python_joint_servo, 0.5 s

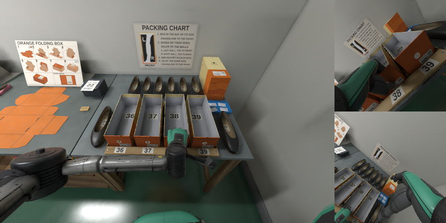R joints 134 29 -73 73 -93 108 -137, 479 -132 613, 0 0 -100, 100 0 0, 96, tips 15 -12 123, 21 106 124, 4 106 125, -13 107 122, -28 104 102. L joints 55 18 -92 111 -3 -84 79, 405 -87 45, 28 -1 -96, -93 26 -27, 0, tips 16 -39 124, 22 -52 125, 4 -50 125, -13 -48 122, -27 -49 109. Torso joints 283. Base. Head -5 41. Camera 121 -7 539, 70 -6 -71, -8 -100 1
right.servo_j([2.342, 0.513, -1.273, 1.273, -1.630, 1.885, -2.385])
right.gripper.move(0.096)
right.move_thumb(0.015, -0.012, 0.123)
right.move_index(0.021, 0.106, 0.124)
right.move_middle(0.004, 0.106, 0.125)
right.move_ring(-0.013, 0.107, 0.122)
right.move_little(-0.028, 0.104, 0.102)
left.servo_j([0.959, 0.319, -1.598, 1.945, -0.053, -1.466, 1.386])
left.gripper.move(0.000)
left.move_thumb(0.016, -0.039, 0.124)
left.move_index(0.022, -0.052, 0.125)
left.move_middle(0.004, -0.050, 0.125)
left.move_ring(-0.013, -0.048, 0.122)
left.move_little(-0.027, -0.049, 0.109)
torso.move(0.283)
base.move(0.000, 0.000, 0.000)
head.move(-0.080, 0.711)

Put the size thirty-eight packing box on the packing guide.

right.servo_j([2.342, 0.513, -1.273, 1.272, -1.630, 1.886, -2.386])
right.move_thumb(0.015, -0.007, 0.124)
right.move_index(0.021, 0.101, 0.125)
right.move_middle(0.004, 0.100, 0.125)
right.move_ring(-0.013, 0.102, 0.122)
right.move_little(-0.028, 0.100, 0.104)
left.servo_j([0.955, 0.318, -1.602, 1.939, -0.061, -1.461, 1.390])
left.move_thumb(0.015, -0.049, 0.121)
left.move_index(0.021, -0.046, 0.123)
left.move_middle(0.004, -0.048, 0.124)
left.move_ring(-0.011, -0.046, 0.121)
